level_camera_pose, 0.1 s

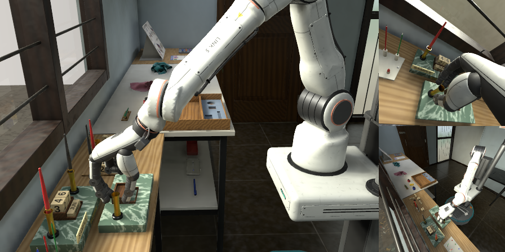R -188 497 733, -1 100 1, -96 -1 26, 27, tips 21 42 177, 34 90 178, 9 90 178, -14 58 93, -30 55 84. Base. Camera 592, 0 39 92, 100 1 0
R453624433499600501404499526027t500500500i500500500m500500500r500500500l500500500 B500500500

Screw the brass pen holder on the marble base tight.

R453623433500600500401500514027
